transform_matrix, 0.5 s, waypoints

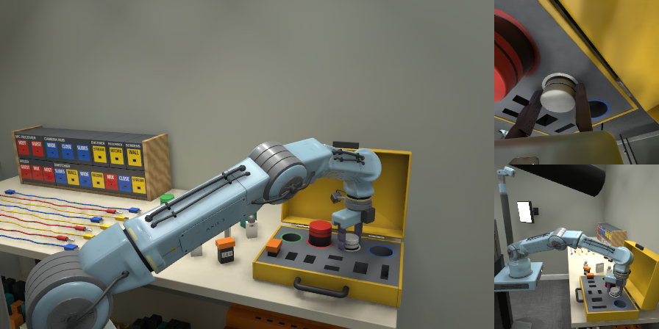R 661 -359 63, 0 0 -100, 86 -51 0, 51. Base. Camera -336 -465 544, 89 37 -27, 38 -93 -2
matrix: 0.510 0.860 -0.004 0.661 0.860 -0.510 -0.002 -0.359 -0.004 -0.002 -1.000 0.063; gripper: 0.051
base: 0.000 0.000 0.000

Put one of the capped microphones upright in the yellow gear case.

matrix: 0.510 0.860 -0.005 0.661 0.860 -0.510 -0.003 -0.349 -0.005 -0.003 -1.000 0.132
